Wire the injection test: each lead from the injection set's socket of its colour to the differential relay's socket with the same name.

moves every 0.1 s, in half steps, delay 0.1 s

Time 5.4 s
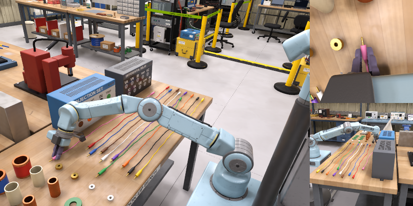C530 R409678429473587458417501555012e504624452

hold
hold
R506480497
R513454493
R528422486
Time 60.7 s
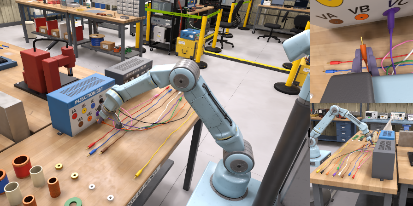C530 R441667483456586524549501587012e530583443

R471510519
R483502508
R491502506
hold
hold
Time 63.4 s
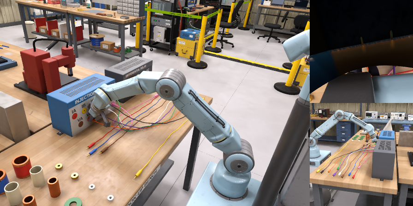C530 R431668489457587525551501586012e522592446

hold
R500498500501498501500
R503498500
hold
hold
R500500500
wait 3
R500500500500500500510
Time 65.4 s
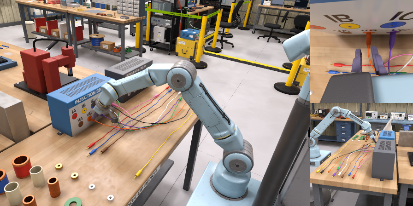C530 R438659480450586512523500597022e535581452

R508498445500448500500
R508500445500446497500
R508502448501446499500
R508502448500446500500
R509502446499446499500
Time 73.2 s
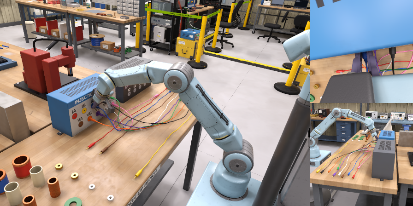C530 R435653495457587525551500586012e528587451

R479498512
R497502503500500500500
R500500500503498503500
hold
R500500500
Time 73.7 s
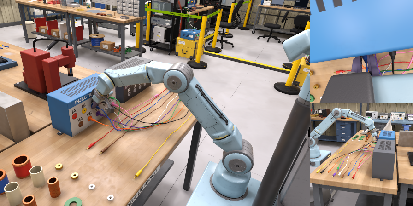C530 R435653496457587525551500586012e529587451

hold
hold
R501498499
R501498499501500501500
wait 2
R501498499500500500510
hold
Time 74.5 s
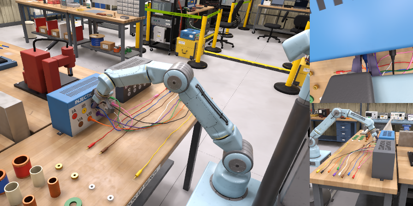C530 R435653495456586525550500586015e529586451

hold
R501500501
R503498500500498500500
R511486492500492500500
R522474479501484501500
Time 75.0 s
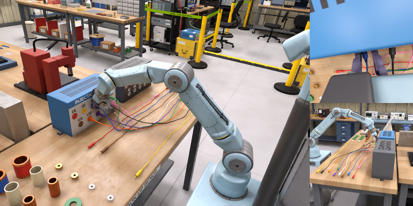C530 R436651495456586524548500588022e530585451

R532470464501470501500
R536476451500456500500
R532488444500448500500
R525500440500446500500
R519508439499446499500
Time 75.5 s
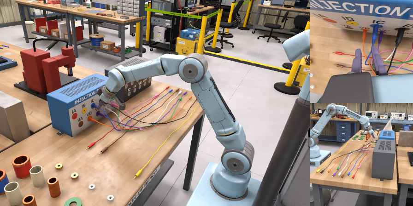C530 R444647481449586505510500600022e544576456

R518508441499446499500
R518510441500446500500
R519510442500446500500
R521512441499446499500
R519510442499446499500
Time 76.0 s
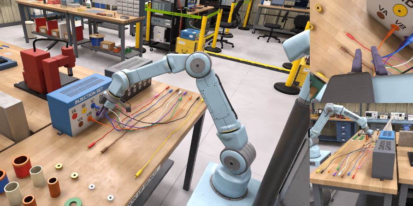C530 R450649465454586480460500592022e549577464

R519510442501444499500
R519514442501444499500
R521524441500446500500
R519540442500450500500
R516562451500462500500
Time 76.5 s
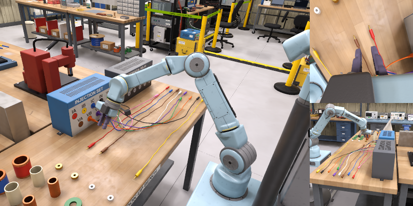C530 R455655450470587460420500561022e547581470

R512576463499476499500
R507564479
R504542490500498500500
R503522497
R500512500
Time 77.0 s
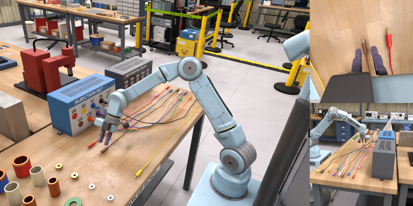C530 R457669444475587457414501551022e542586473

hold
hold
hold
R503514500
R506528497
R504534499
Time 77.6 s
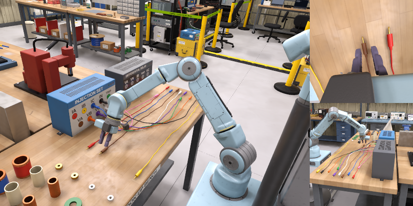C530 R458672444475587457414500552022e541587474

R503528500
R501522501
R500516500
hold
hold
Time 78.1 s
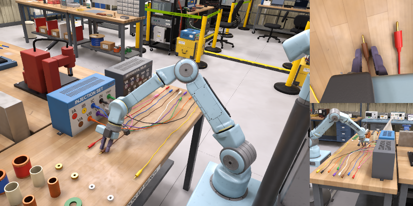C530 R458678444475587457414501552022e539590476

R500502500500500500478
hold
hold
hold
hold
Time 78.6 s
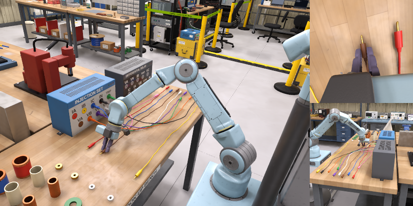C530 R458678444474586457414500552012e539590476

hold
hold
hold
R499480501500502500500
R496456504500506500500
R491426511500520500500
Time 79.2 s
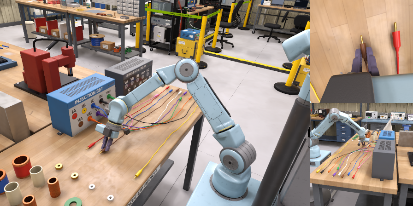C530 R458673444474586457415501553012e541587474

R484414518500532500500
R478436524500544500500
R474476528500552500500
R471498531500556500500
R474504531500554500500
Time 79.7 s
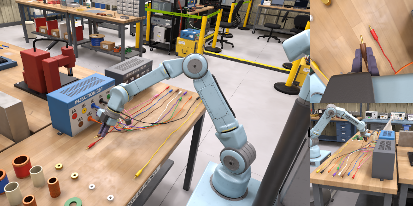C530 R452661451459587472445501583012e545579464

R476506529500554500500
R474506531500556500500
R476506529501554501500
R474506531501554501500
R474506531500554500500
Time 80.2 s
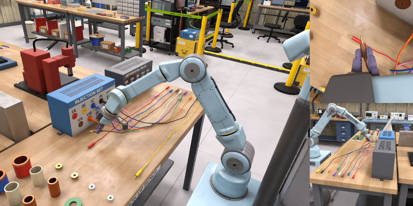C530 R445663459450586496493501600012e540577451

R474506531500554500500
R476508532500556500500
R473510532500554500500
R464518535501548499500
R456524535501538499500
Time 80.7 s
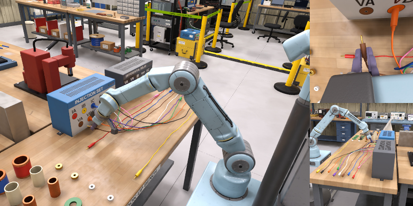C530 R437665468454586520541501591012e529583435

R457520531500524500500
R469510522500510500500
R481504512
R489502505
hold
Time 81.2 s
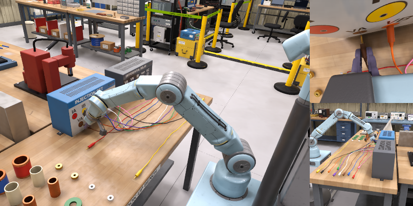C530 R429668473457586525551500586012e521591434

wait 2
R500500500
R497500500
R494500500
R491500503
R491500506
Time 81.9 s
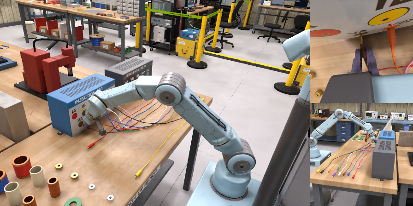C530 R428668473457587525551500586012e520592435

R490500507
R490498507
R490498507
R487498507
R487498507
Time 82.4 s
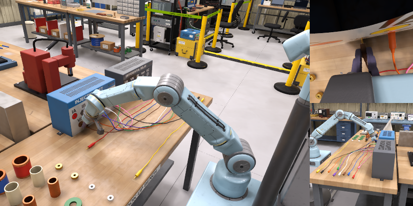C530 R426668475457587525551500586012e518594436

R487498507
R486498508
R484498510
R483498511
R481498512
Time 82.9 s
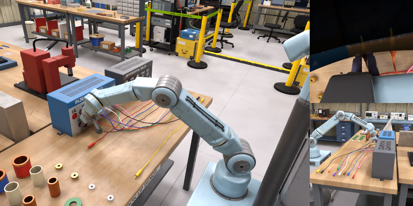C530 R424668476458587525551500586012e517595437

R477498514
R499502501501500501500
hold
R501500499
R501500499500500500500
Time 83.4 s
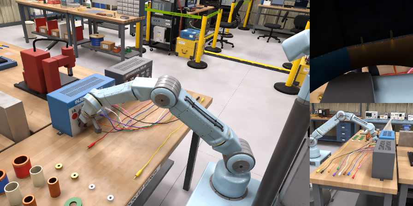C530 R424668476457587525551500586012e517595437

hold
hold
R501498499
R503498497500498500500
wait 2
R500500500
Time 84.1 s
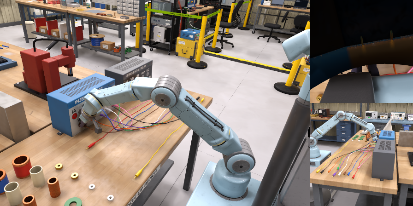C530 R424668476457587525551500586012e517595437

hold
hold
hold
R501500499500500500510
hold
hold
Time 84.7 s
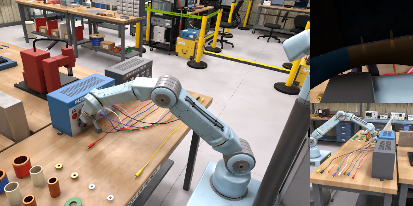C530 R424668476457587525551500586018e517595437

hold
R500498500
R507486493500494500500
R519472485501486501500
R543460467501474501500
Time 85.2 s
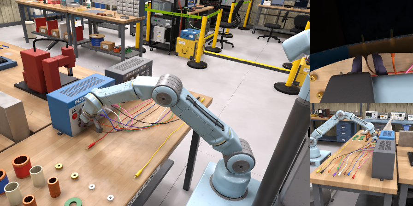C530 R426665474456587523546500589022e520592437

R566460447500460500500
R580468433500450500500
R584484426500446500500
R583496422500446500500
R582500423499446499500
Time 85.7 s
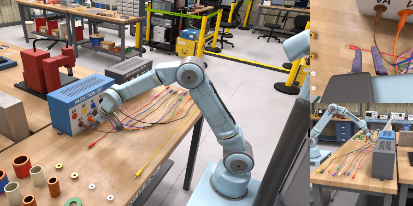C530 R446659457449586502504500600022e542574443

R585500423499446499500
R585500423500446500500
R583500425500446500500
R583502425499444499500
R584502426499444499500
